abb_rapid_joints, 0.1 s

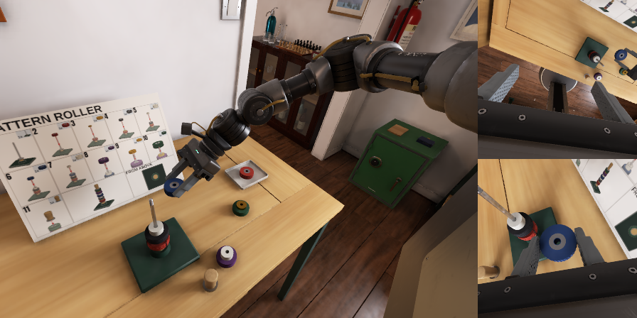R joints 77 44 -111 94 -17 8 -112, 571 -162 143, 25 70 -67, 94 -34 -1, 51. L joints 136 8 -128 76 -74 51 150, 571 158 513, 0 0 -100, 0 -100 0, 110. Torso joints 844. Camera 205 89 582, 45 -64 -62, -76 -64 11
T_ROB_R: MoveAbsJ [77.3,44.0,-110.9,94.1,-16.6,8.1,-112.3], vmax, fine, tool0;
T_ROB_R: g_MoveTo 51.3;
T_ROB_L: MoveAbsJ [135.9,7.7,-128.2,76.3,-73.8,50.9,150.1], vmax, fine, tool0;
T_ROB_L: g_MoveTo 110.0;
Set_torso [843.5];

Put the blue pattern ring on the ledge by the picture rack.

T_ROB_R: MoveAbsJ [71.4,41.9,-112.3,84.2,-11.4,12.9,-116.9], vmax, fine, tool0;
T_ROB_R: g_MoveTo 41.4;
T_ROB_L: MoveAbsJ [135.9,7.7,-128.1,76.4,-73.8,50.8,150.2], vmax, fine, tool0;
Set_torso [844.3];
